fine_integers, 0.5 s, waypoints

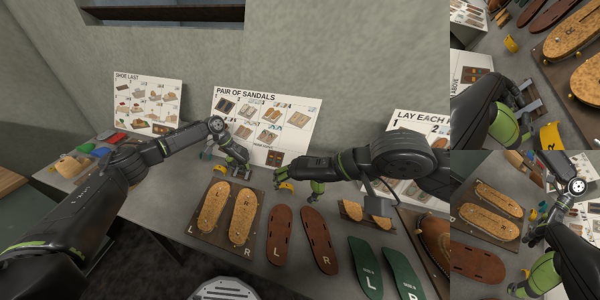R 348 -167 1033, 5 -1 -100, 45 89 2, 74, tips 15 2 124, 24 91 125, 6 91 126, -10 41 66, -22 40 59. L 515 -16 904, 0 0 -100, 26 96 0, 2, tips 18 -33 106, 19 -57 108, 7 -44 73, -10 -40 65, -22 -39 59. Base. Head 4 42. Camera 106 5 1398, 73 6 -68, 8 -100 0
34769,-16697,103259,7216,30047,82,7390,1490,228,12439,2368,9125,12541,618,9113,12562,-985,4063,6639,-2167,3954,5915,51527,-1560,90399,4186,31116,63,200,1756,-3306,10615,1866,-5650,10769,661,-4361,7345,-1000,-3995,6519,-2164,-3903,5875,0,0,0,765,7410

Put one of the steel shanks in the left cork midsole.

34765,-16672,103265,7215,30048,82,7419,1475,240,12440,2363,9187,12536,614,9117,12558,-986,4067,6655,-2143,3950,5850,51244,-1462,91539,4180,31121,64,28,1756,-3806,10415,1964,-5294,10636,668,-4352,6759,-990,-3988,5923,-2051,-4005,5445,6,15,-2,765,7410
